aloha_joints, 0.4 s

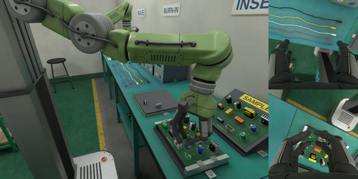R joints 29 -12 63 38 129 119 -7, 394 -428 901, -22 -10 -97, -45 89 1, 8, tips 19 -13 145, 18 11 144, -18 13 146, -18 -15 146. L joints 23 -19 63 70 117 151 -166, 429 348 1017, -1 0 -100, 18 -98 0, 126, tips 18 74 147, 18 -74 147, -18 -74 147, -18 74 147. Torso joints 848. Base. Camera 165 -694 1227, 25 86 -44, 96 -29 -3
[0.406, -0.340, 1.101, 1.227, 2.040, 2.640, -2.897, 1.00, 0.018, 0.074, 0.147, 0.018, -0.074, 0.147, -0.018, -0.074, 0.147, -0.018, 0.074, 0.147, 0.510, -0.216, 1.102, 0.657, 2.244, 2.075, -0.120, 0.06, 0.019, -0.013, 0.145, 0.018, 0.011, 0.144, -0.018, 0.013, 0.146, -0.018, -0.015, 0.146, 0.848, 0.000, 0.000, 0.000]

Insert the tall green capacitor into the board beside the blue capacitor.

[0.406, -0.341, 1.101, 1.227, 2.040, 2.640, -2.897, 1.00, 0.018, 0.074, 0.147, 0.018, -0.074, 0.147, -0.018, -0.074, 0.147, -0.018, 0.074, 0.147, 0.533, -0.165, 0.995, 0.646, 2.297, 1.948, -0.113, 0.00, 0.019, 0.000, 0.139, 0.018, -0.008, 0.136, -0.018, -0.009, 0.135, -0.018, 0.009, 0.135, 0.848, 0.000, 0.000, 0.000]
